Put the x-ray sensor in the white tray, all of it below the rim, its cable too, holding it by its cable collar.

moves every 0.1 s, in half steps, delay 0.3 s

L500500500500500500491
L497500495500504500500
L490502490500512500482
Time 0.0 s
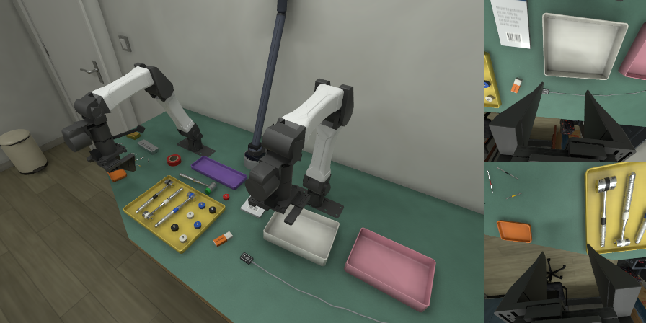C539 R388651430500600500581500441075 L524643371500600500581500442075

L483504483500524500500
L475506476500534500491
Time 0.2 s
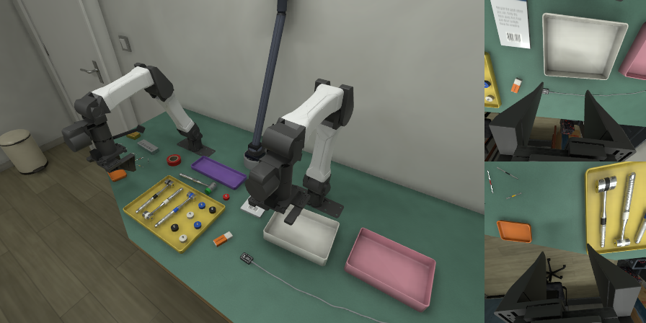C539 R388651430500600500581500441075 L524644370500600500580500440058

L469510470500540500500
L467512467498542501491
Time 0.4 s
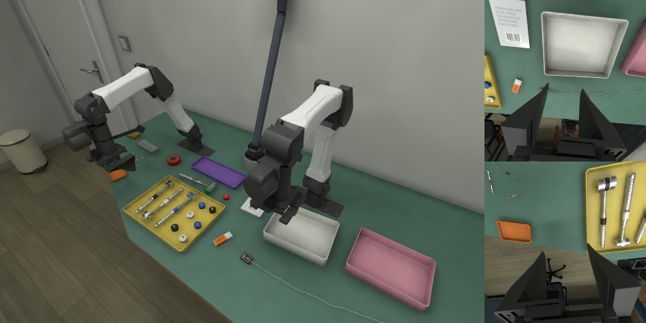C539 R388651430500600500581500441075 L523644369500600501577500436057

L470514468498542501500
L470516468500544500491
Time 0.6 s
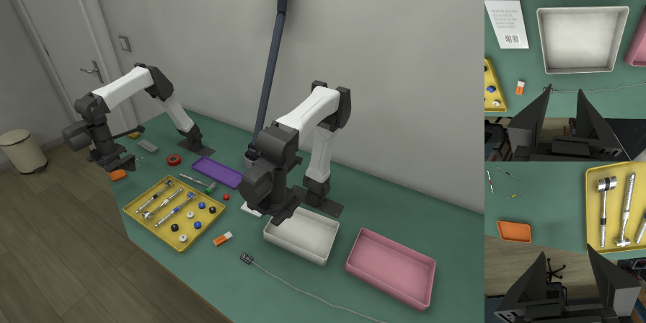C539 R388651430500600500581500441075 L520645367500600501568501427048

L468520469500544500500
L469520470500544500500
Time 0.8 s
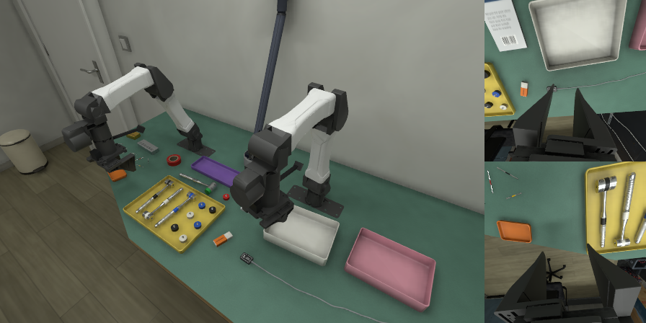C539 R388651430500600500581500441075 L517646364500600500559500419039

L470522472498544501500
L470526472498544501500
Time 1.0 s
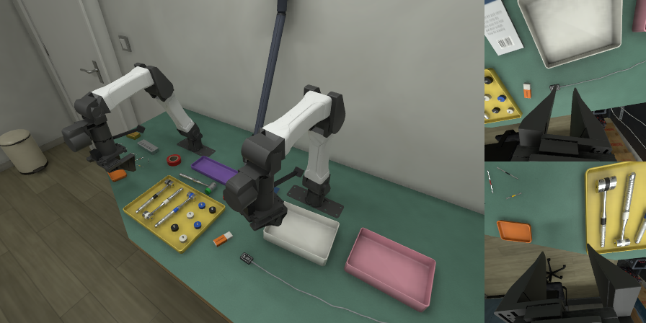C539 R388651430500600500581500441075 L514647361500600501546501411030

L470528472500544500500
L473530475500542500500
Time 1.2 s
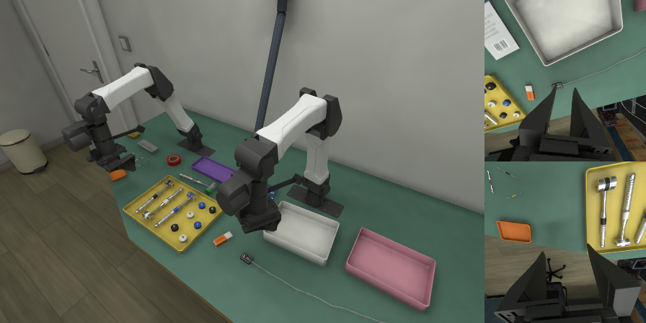C539 R388651430500600500581500441075 L511650358500600501530501405030

L475532476500542500500
L478534479498544501500
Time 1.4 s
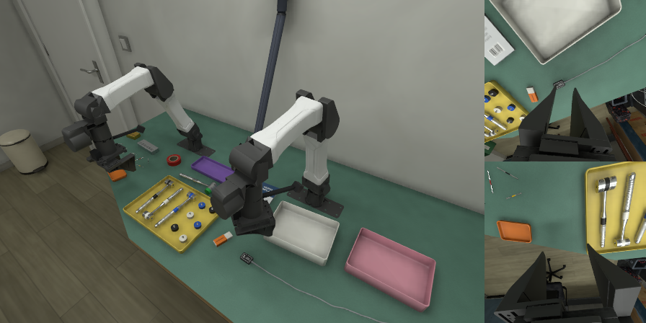C539 R388651430500600500581500441075 L509652356500600501520501402030

L481540479500544500500
L483542483500544500500
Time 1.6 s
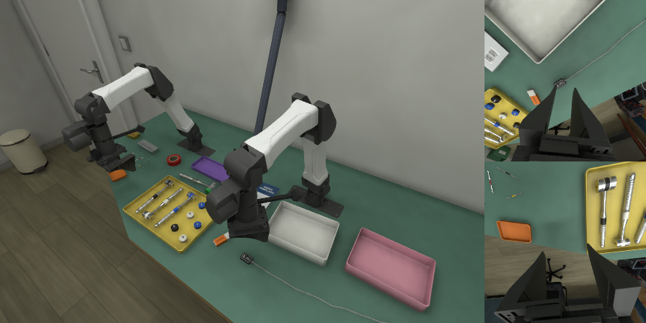C539 R388651430500600500581500441075 L506655354500600501504501400030

L487544485500544500500
L489544488500544500500
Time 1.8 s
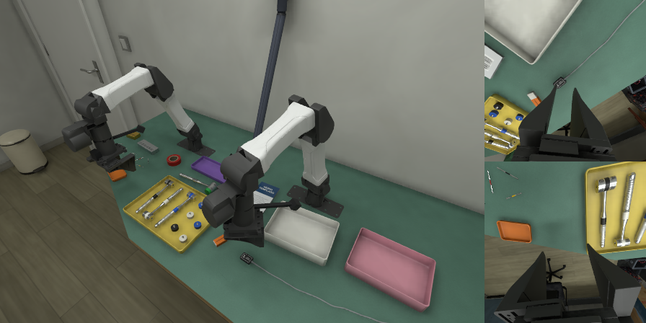C539 R388651430500600500581500441075 L505658352500600500493500400030

L490546490500544500500
L493546490500544500500
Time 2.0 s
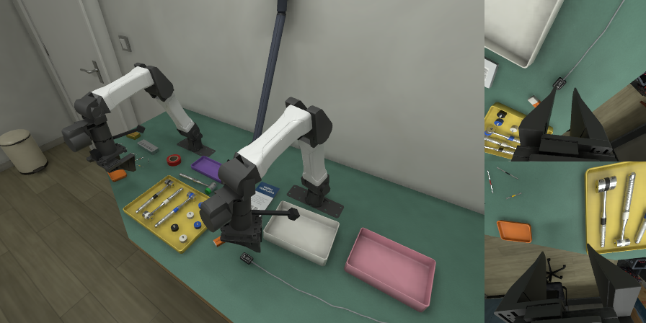C539 R388651430500600500581500441075 L504663351500600501475501403030

L495544493500540500500
L497540495500536500500
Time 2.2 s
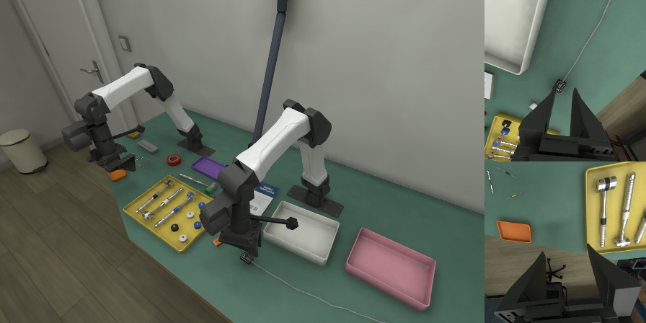C539 R388651430500600500581500441075 L503667350500600501462501407030

L496534498500530500500
L497524500500522500500
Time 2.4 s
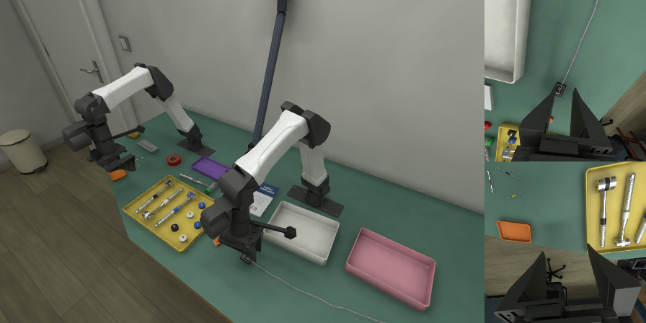C539 R388651430500600500581500441075 L503670349500600502453502412030

L500514500
L500508500500506500500
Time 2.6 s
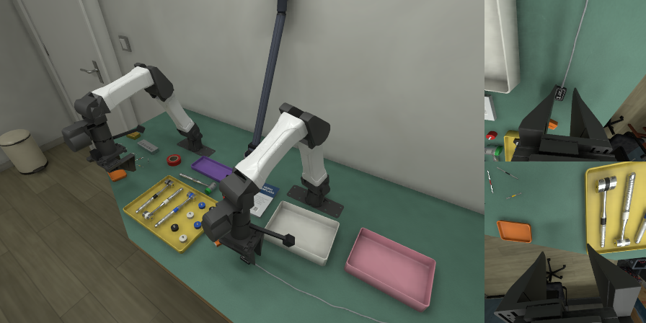C539 R388651430500600500581500441075 L502674349500600501444500417030

hold
hold
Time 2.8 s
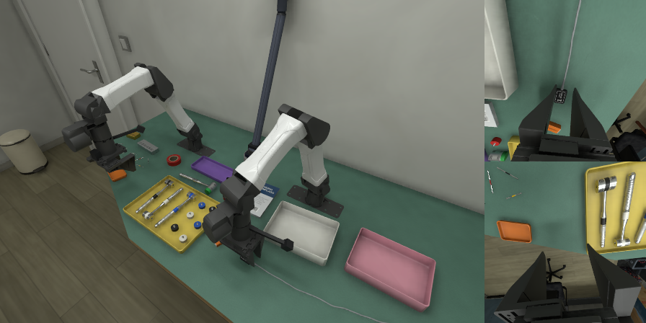C539 R388651430500600500581500441075 L502675349500600499443500418030

hold
L500502500
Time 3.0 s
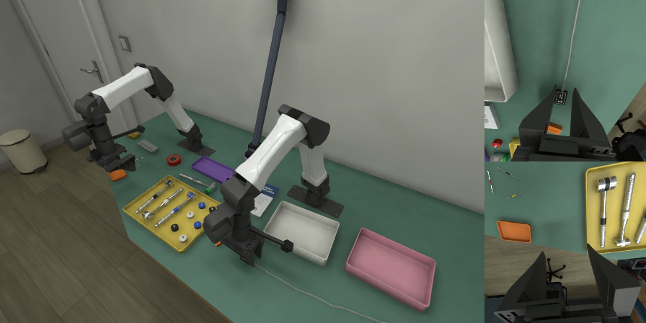C539 R388651430500600500581500441075 L502675349500600500441500419030

L502506503
L502508503
L502510503
L501510502
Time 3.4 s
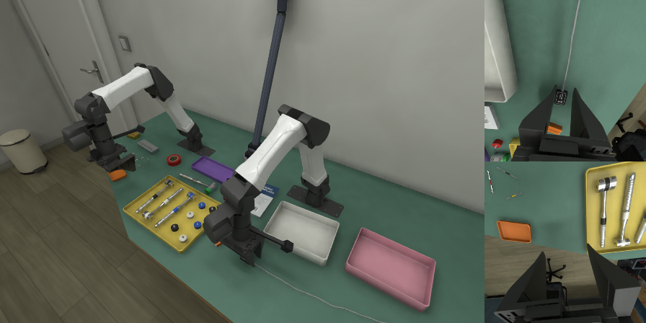C539 R388651430500600500581500441075 L503675349500600501441501419030

L500512500
L500512500
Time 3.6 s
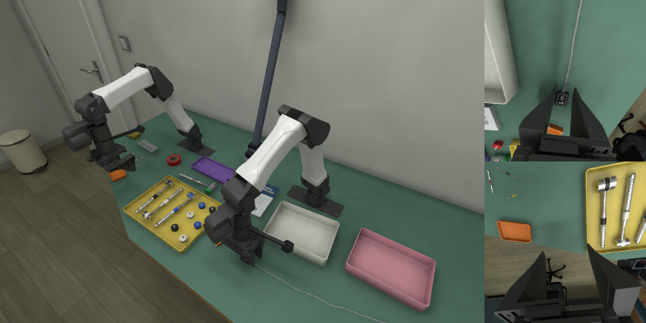C539 R388651430500600500581500441075 L503676350500600501441501419030

L502512499
L502512499
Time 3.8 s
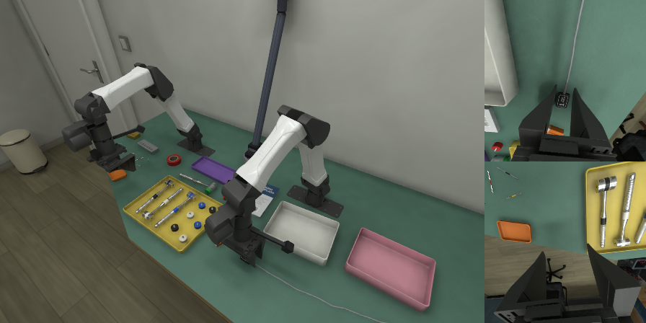C539 R388651430500600500581500441075 L503677350500600501441501419030

L499514498
L497514500
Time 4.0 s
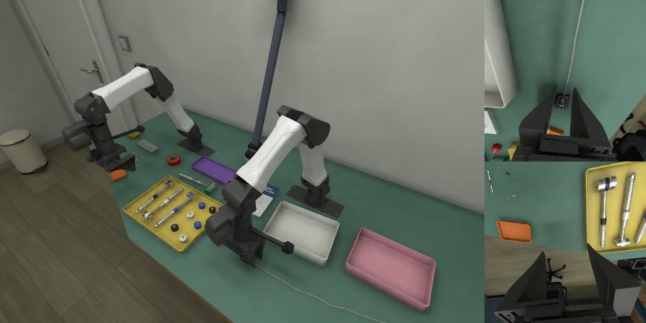C539 R388651430500600500581500441075 L503678350500600501441500419030

L497514500
L500512500
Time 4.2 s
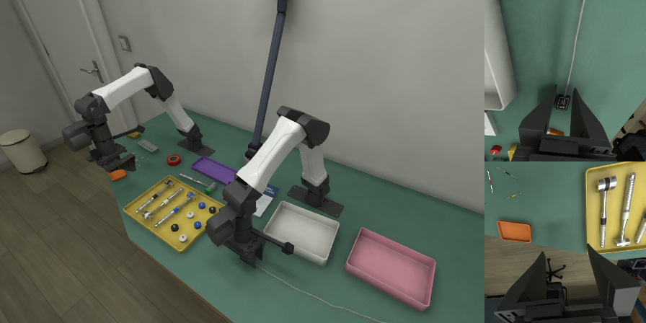C539 R388651430500600500581500441075 L503679350500600501441500419030

L500500500
hold
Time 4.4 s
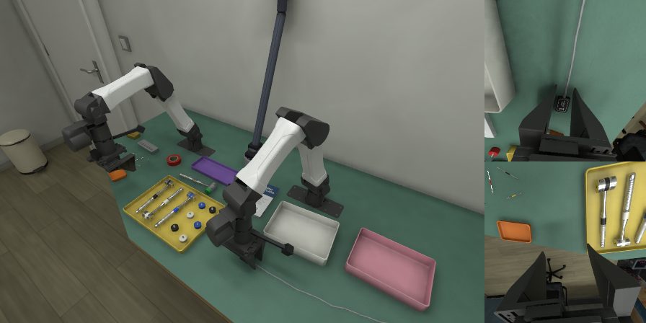C539 R388651430500600500581500441075 L503680350500600501441500419030

hold
hold
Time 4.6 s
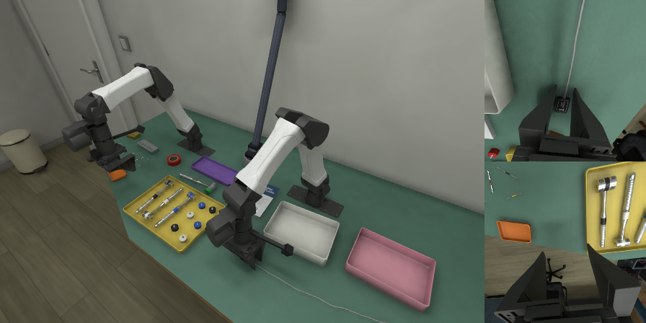C539 R388651430500600500581500441075 L503680350500600500441500419030

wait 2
L500500500500500500496
hold
L500500500500500500496
hold
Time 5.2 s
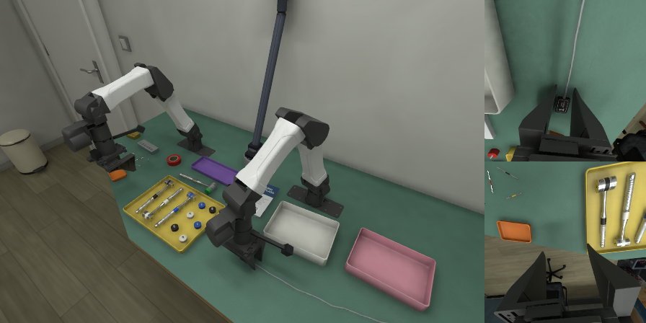C539 R388651430500600500581500441075 L503680350500600500441500419029

L500502500500500500496
hold
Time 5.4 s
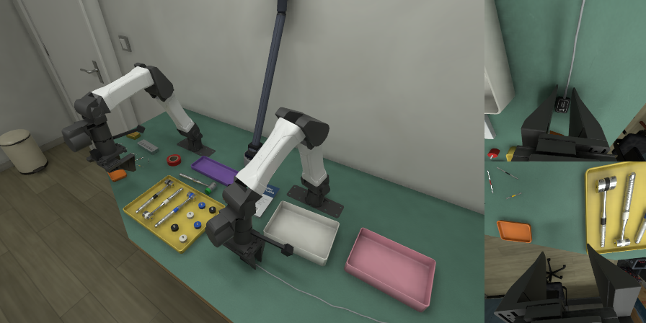C539 R388651430500600500581500441075 L503680350500600500441500419022

L500500500500500500496
hold
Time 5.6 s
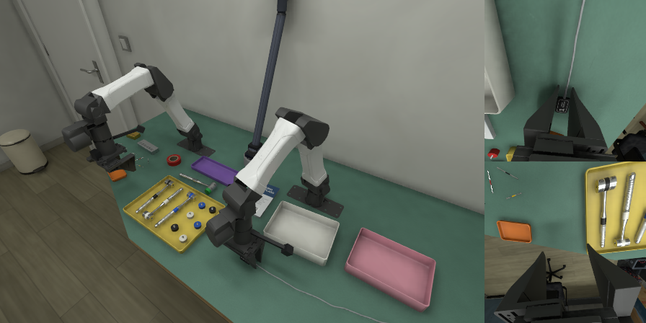C539 R388651430500600500581500441075 L503680350500600500441500419018

L499500498500500500496
hold
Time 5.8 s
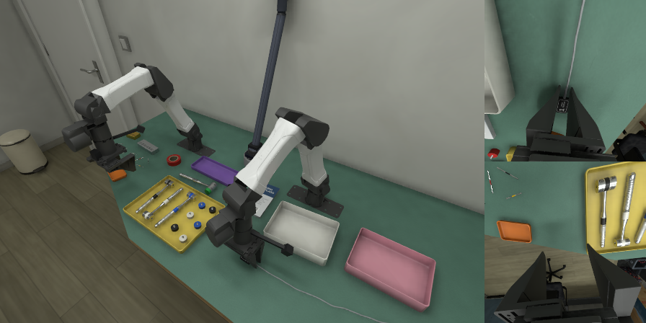C539 R388651430500600500581500441075 L503680350500600500441500419014

L499500498500500500497
hold
